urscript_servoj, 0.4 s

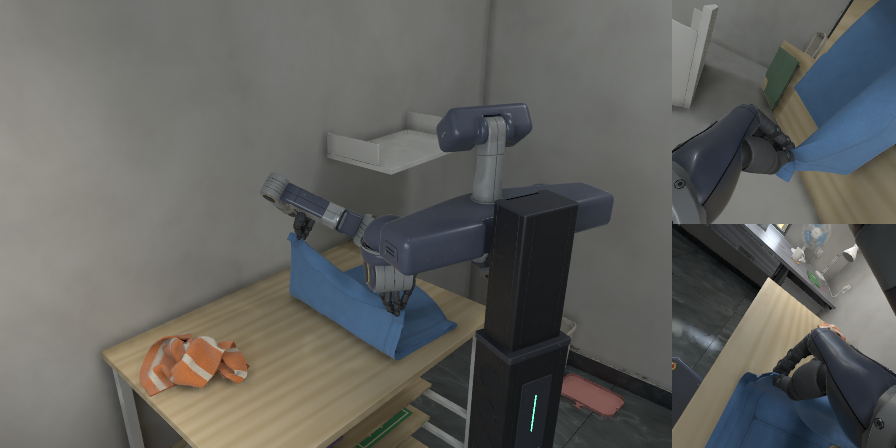R joints 11 49 -71 120 67 -79 -11, 225 106 939, -3 14 -99, -24 96 14, 0, tips 16 38 125, 22 51 126, 9 52 125, -13 47 122, -27 49 109. L joints -18 82 63 71 -26 -112 -112, 615 219 1023, 34 7 -94, -24 97 -2, 0, tips 14 -40 125, 22 -52 126, 3 -49 126, -12 -47 122, -27 -49 109. Torso joints 537. Base. Camera -875 757 1735, 84 -37 -39, -41 -91 -3
servoj([0.2000, 0.8607, -1.2328, 2.0988, 1.1672, -1.3740, -0.1860]) # right
rq_move(255) # right
set_thumb([0.016, 0.038, 0.125]) # right
set_index([0.022, 0.051, 0.126]) # right
set_middle([0.009, 0.052, 0.125]) # right
set_ring([-0.013, 0.047, 0.122]) # right
set_little([-0.027, 0.049, 0.109]) # right
servoj([-0.3122, 1.4256, 1.1049, 1.2368, -0.4613, -1.9599, -1.9628]) # left
rq_move(255) # left
set_thumb([0.014, -0.040, 0.125]) # left
set_index([0.022, -0.052, 0.126]) # left
set_middle([0.003, -0.049, 0.126]) # left
set_ring([-0.012, -0.047, 0.122]) # left
set_little([-0.027, -0.049, 0.109]) # left
set_torso([0.537])
set_base([0.000, 0.000, 0.0000])

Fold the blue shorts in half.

servoj([0.3071, 0.8316, -1.2232, 2.1479, 1.2245, -1.4022, -0.2476]) # right
set_thumb([0.021, 0.080, 0.100]) # right
set_index([0.018, 0.025, 0.113]) # right
set_middle([0.005, 0.040, 0.118]) # right
set_ring([-0.013, 0.047, 0.121]) # right
set_little([-0.028, 0.049, 0.109]) # right
servoj([-0.3869, 1.4358, 1.0747, 1.2298, -0.4630, -1.9121, -1.8901]) # left
set_thumb([0.021, -0.082, 0.100]) # left
set_index([0.018, -0.025, 0.112]) # left
set_middle([0.005, -0.038, 0.119]) # left
